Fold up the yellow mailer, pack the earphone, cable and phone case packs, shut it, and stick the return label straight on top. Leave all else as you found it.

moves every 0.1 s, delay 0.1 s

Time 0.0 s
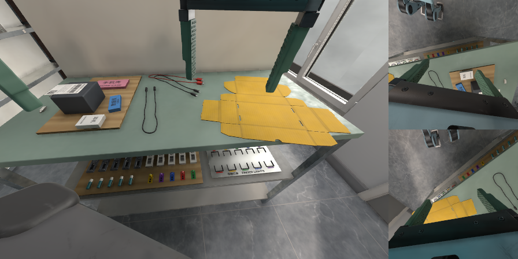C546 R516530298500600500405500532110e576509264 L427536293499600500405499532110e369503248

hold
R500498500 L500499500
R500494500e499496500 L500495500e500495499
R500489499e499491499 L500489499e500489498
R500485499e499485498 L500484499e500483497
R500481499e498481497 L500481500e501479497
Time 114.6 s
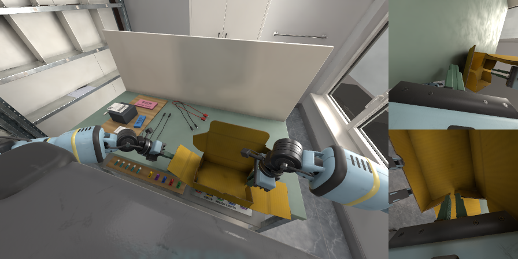C546 R558637302485599506532499595012e627575252 L480636332571569511569432476000e377576290

hold
hold
L507498498
L513494495
L516486495501500503500
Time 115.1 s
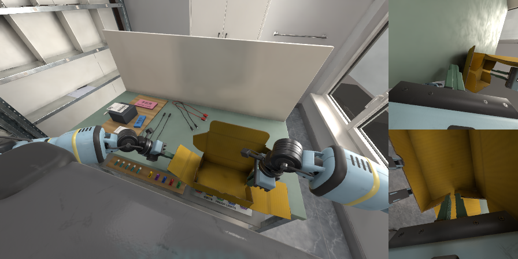C546 R558637302485599506532499595012e627575252 L482635332571569511569432476000e377577290

L516479496502500505500
L519476495502499506500
L519479494502499507500
L512488497
L504496500
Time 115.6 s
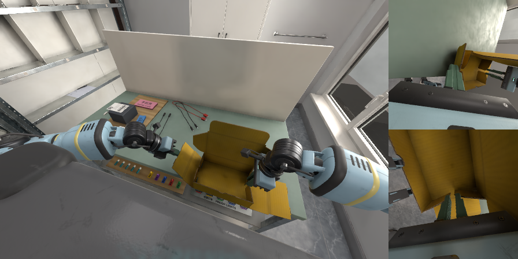C546 R558637302485599506532499595012e627575252 L491625329565575514575439474000e382579296

hold
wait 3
L501501500
L502501499
hold
hold
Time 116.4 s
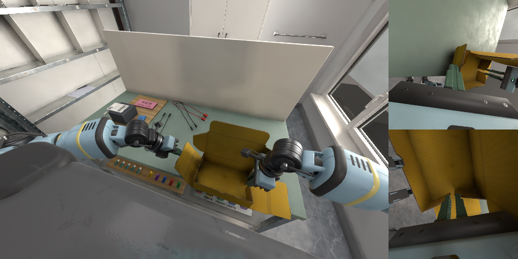C546 R558637302485599506532499595012e627575252 L492624328564575514576440474000e383580297

hold
L510494497502501505500
L519489494503501509500
L522489493503500510500
L522491494504500510518e532507523
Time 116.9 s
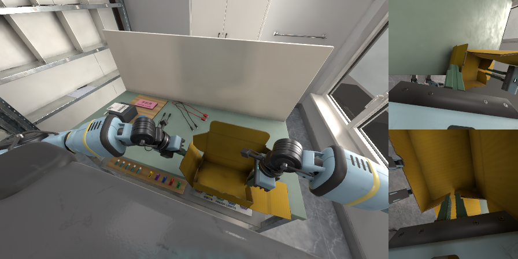C546 R558637302485599506532499595012e627575252 L497621326558580516580447472000e388582301

L522493494505500511500
L522496495506499512539
L524503495507499512500
L524510497508499509540
L517516499507499505540
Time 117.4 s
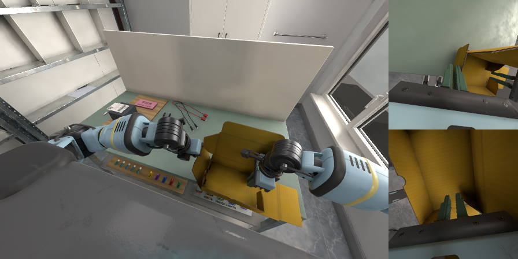C546 R558638302485599505532500595013e626576252 L509621324538588528590471468020e413588314

L509520501505498500540
L504524503504498496532
L503524503504498494507
L504521502506498497500
L506518502508499502500
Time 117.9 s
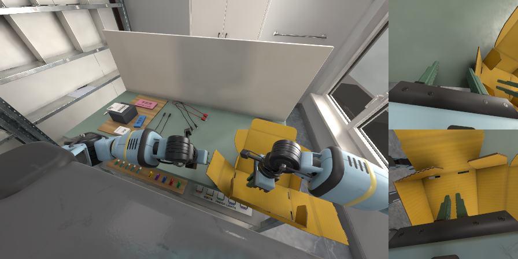C546 R558638302485599505532500595013e626576252 L513632325540583537590470469056e415596311

L506516502509499508492
L503514502509499511500e524506505
L501511502507499511492e521502506
L499509501506500510500
L499508501506500509496
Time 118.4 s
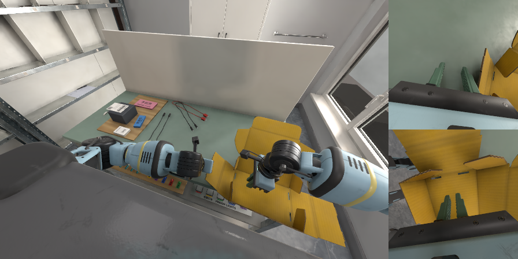C546 R558638301485599505532500595013e626576252 L515639326527583549594489468040e423598312

L498508500505500509492
L497504501504500508492
L497500501503500506492e508494506
L496499502500500501492
L496499501498500497492
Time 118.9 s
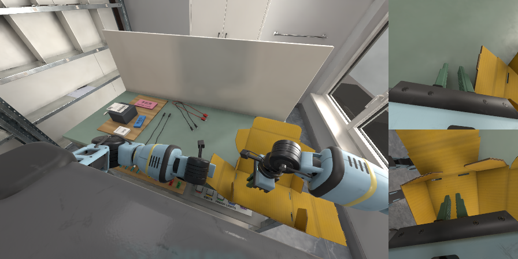C546 R558638301485599505532500595013e626576252 L513641327516582556594504467020e430598313

L496498501499500497492
L497497501500500498493
L499499500500500499495
L500500500499500500497
L500500500499500500497
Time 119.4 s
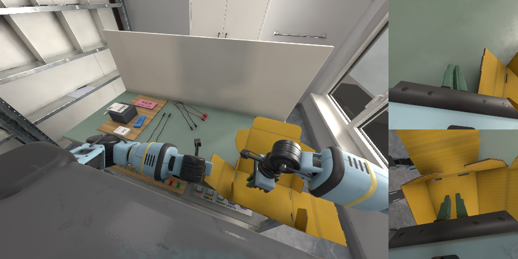C546 R558638302485599505532500595013e626576252 L512640327519582554594500467000e426597313

L500500500500500500500
hold
hold
R512505497503501507512 L495480500
R524510493505502513525 L491463501500501501510
R529511490506502516500 L494470500499507503500
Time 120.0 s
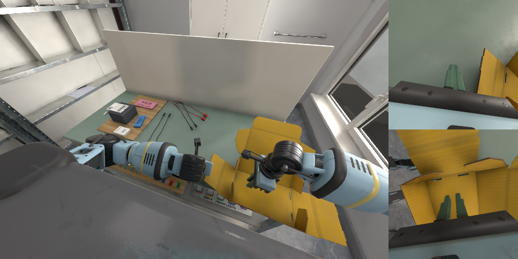C546 R560639301481598507533500594015e629576248 L511637327519582554594500467000e426596314

R528512491506502516520 L498487500497514504520
R527512492506502516500 L499494501497518505500e488482506
R525511493505502515500 L499495501497518505510
R516511495503501509500 L499495500497518505500
R506513498 L499495500497518505509
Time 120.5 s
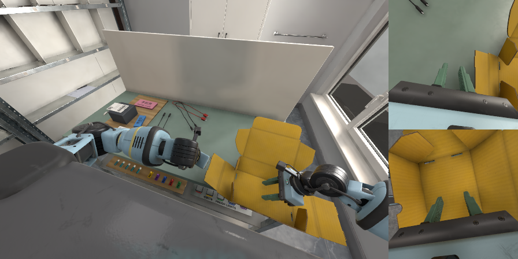C546 R575645297454587518537500593050e639577223 L509627327525585546583505445030e420587318

R500512501e499502502 L499494500497518505500
R498510501500500500500e499501503 L499494501497518506510
R494509502 L500495500496519506500
R486509505 L500496501496518505510
R474509509499499500500 L499495502497518505500
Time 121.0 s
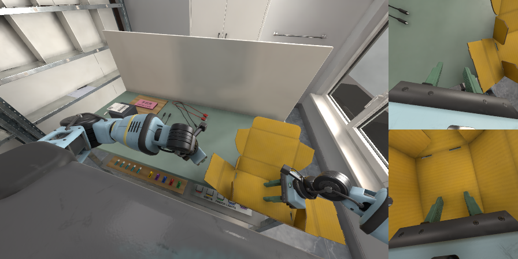C546 R576649297452585519537500593050e639578224 L509624327529590532558510419049e417579320

R465509512499498500500 L499494501497518505510
R460509514499498500500 L499494501497518505500
R458509514500498500500 L499494501497518505510
R457509515500498499500 L499494501497518506500
R458509515499498499500 L499494501497518506510
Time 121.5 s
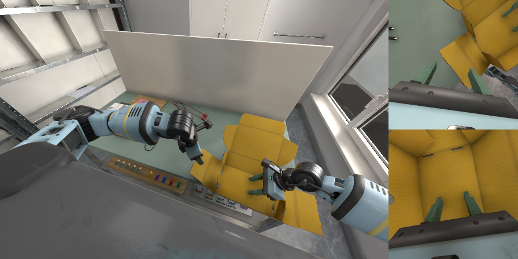C546 R560649304451585518534500594050e633583235 L508621327528594517526509404079e416574321

R460509515500498500500 L500494501497519505500
R465509511500498500500e480509526 L499494501497518505510
R470509509500498500500 L499494500497518505500e508490505
R478509507 L500495499497518505510
R486509504 L501498499497518505500
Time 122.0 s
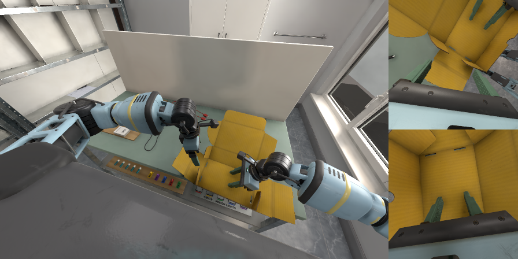C546 R542648310450585516531500595050e623587249 L508618327521598503491505401099e419569324

L501501498497517505500
L501501499498510503500
hold
hold
L499501501500500500500
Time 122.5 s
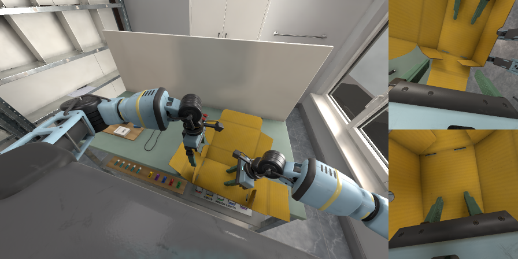C546 R539648312450585516531500595050e621587251 L508618326515599495468500405109e423568325

hold
L500503502501501500500
L504516507506504498500
L507529511509507496500
L505527509507505497500
L502518504503502499483
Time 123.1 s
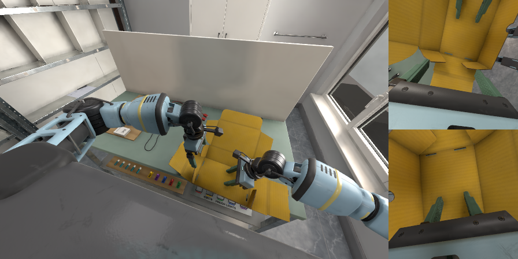C546 R539648312450585516531500595050e621587251 L510625328517598502463508407109e423571324

L501510498502500499500
L501506494503500499461
L501507492502500499500
L502508492501500499464
L503509491
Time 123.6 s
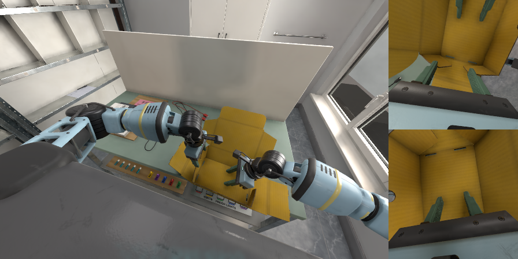C546 R539649312450585516531500595050e621587251 L511629327520598508462516409069e423573324

L503510492499500501474
L502510493495500502500
L502509494491500503483
L501510494489500505500
L502508496491500504500
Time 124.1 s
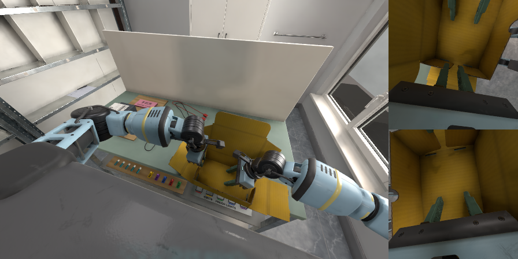C546 R539649312450585516531500595050e621587251 L513633323518598503461510408015e425576324

L501507497494500503500
L499508498
hold
hold
R497498499
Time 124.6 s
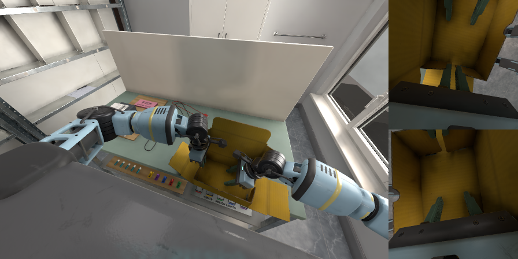C546 R539649312450585516531500595050e621587251 L513634322514599495461501408012e428576324

R498486498499500498491
R505471497498501494500
R513464495497502490489
R520467491496503489500
R527473487495503488491
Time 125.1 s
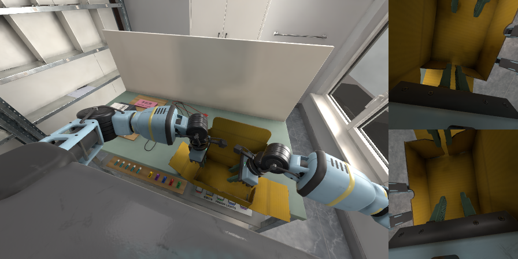C546 R542636309460590514532500595032e624578253 L514634322515599495461501408012e428576324

R532482484495503488500
R534491483495503488491
R534504484495502489500
R532514486495502489500
R519519492497502493500
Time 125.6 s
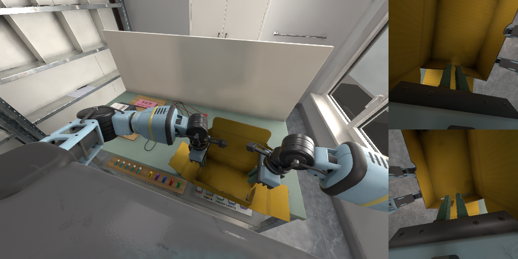C546 R558630302479597509537500593014e630572249 L513634322515599495461501408012e428576324

R505518499e499503500
R495511503
R489505504499500500505
R486506506
R485507506500500500512
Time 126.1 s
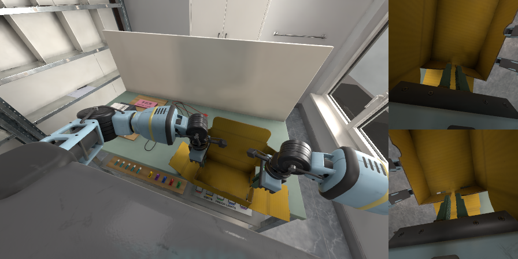C546 R561636301485599506539500592016e629572250 L514634323515599495461501408013e429576324

R486507505
R490509503499500499512
R490507503
R493508501
R495509500
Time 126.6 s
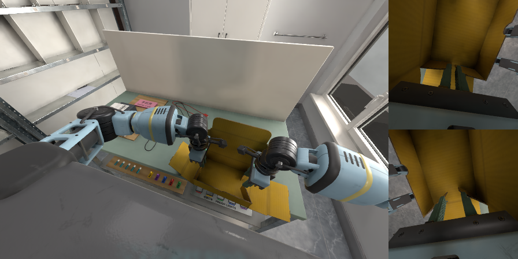C546 R554636304485599507538499592038e624574255 L513634322515599495461501408010e429576324

R498511500
R499511500
hold
hold
hold
